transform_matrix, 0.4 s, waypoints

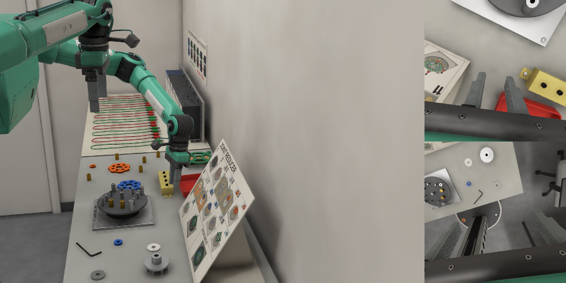R 410 -289 510, 0 0 -100, 0 -100 0, 110. L 578 111 86, -12 -11 -99, -38 92 -6, 30. Base. Camera 610 -1414 843, 6 93 -37, 100 -6 1
right matrix: 1.000 0.000 -0.002 0.410 0.000 -1.000 0.001 -0.289 -0.002 -0.001 -1.000 0.510; gripper: 0.110
left matrix: -0.919 -0.376 -0.117 0.578 -0.364 0.924 -0.112 0.111 0.150 -0.061 -0.987 0.086; gripper: 0.030
base: 0.000 0.000 0.000

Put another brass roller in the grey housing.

right matrix: 1.000 -0.001 -0.002 0.410 -0.001 -1.000 0.001 -0.288 -0.002 -0.001 -1.000 0.510
left matrix: -0.793 -0.594 -0.137 0.672 -0.583 0.804 -0.114 0.128 0.178 -0.011 -0.984 0.060
